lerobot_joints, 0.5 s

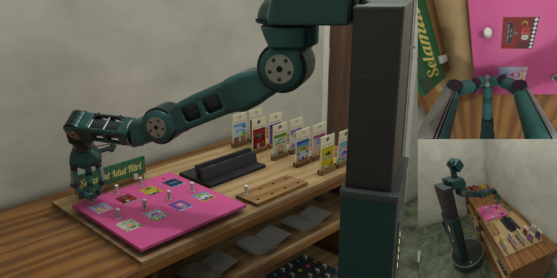R joints -1 57 34 -35 -71 -119, 687 -54 66, -1 -2 -100, -57 82 -1, 5, tips 0 -11 151, 10 6 151, -9 5 151. Torso joints 643. Base. Camera -239 1091 676, 40 -86 -30, -91 -41 -4
{"j1.pos": -0.8, "j2.pos": 57.5, "j3.pos": 34.2, "j4.pos": -35.3, "j5.pos": -70.7, "j6.pos": -118.7, "grip.pos": 4, "thumb_x.pos": 0.0, "thumb_y.pos": -10.9, "thumb_z.pos": 150.9, "index_x.pos": 10.4, "index_y.pos": 6.0, "index_z.pos": 150.7, "middle_x.pos": -8.8, "middle_y.pos": 5.1, "middle_z.pos": 150.7, "t1.pos": 642.8, "forward.pos": 0.0, "left.pos": 0.0, "turn_left.pos": 0.0}

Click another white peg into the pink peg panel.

{"j1.pos": -0.7, "j2.pos": 56.9, "j3.pos": 36.6, "j4.pos": -34.8, "j5.pos": -72.4, "j6.pos": -120.1, "grip.pos": 10, "thumb_x.pos": 0.0, "thumb_y.pos": -17.2, "thumb_z.pos": 151.4, "index_x.pos": 15.3, "index_y.pos": 9.1, "index_z.pos": 151.3, "middle_x.pos": -14.2, "middle_y.pos": 8.2, "middle_z.pos": 151.4, "t1.pos": 642.9, "forward.pos": 0.0, "left.pos": 0.0, "turn_left.pos": 0.0}
